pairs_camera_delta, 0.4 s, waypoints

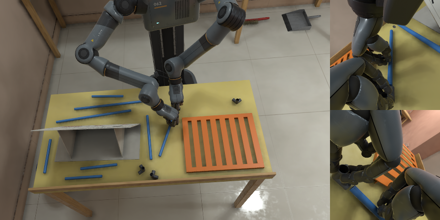R 31 65 1399, 3 66 75, 96 19 -20, 0, tips 17 40 123, 24 51 124, 6 48 123, -13 41 61. L 49 -25 1443, 5 49 87, -14 -86 49, 7, tips 17 -36 124, 24 -58 124, 6 -60 124, -14 -42 56. Base. Camera 2051, -6 -50 -86

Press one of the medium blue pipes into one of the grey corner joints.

R: position x=+0 y=-2 z=+0 rotation rx=+0.1 ry=+0.0 rz=+0.0 thumb thumb_x=+0 thumb_y=+4 thumb_z=-1 index index_x=+0 index_y=-3 index_z=-1 middle middle_x=+0 middle_y=+0 middle_z=+0 ring ring_x=+0 ring_y=+1 ring_z=-4 | L: position x=+1 y=+1 z=+3 rotation rx=+0.3 ry=+0.0 rz=+0.1 grip=-7 thumb thumb_x=+2 thumb_y=-19 thumb_z=-7 index index_x=-1 index_y=+11 index_z=-5 middle middle_x=+0 middle_y=+8 middle_z=-2 ring ring_x=+0 ring_y=+0 ring_z=+1 | base forward=+0 left=+0 turn_left=+0.0
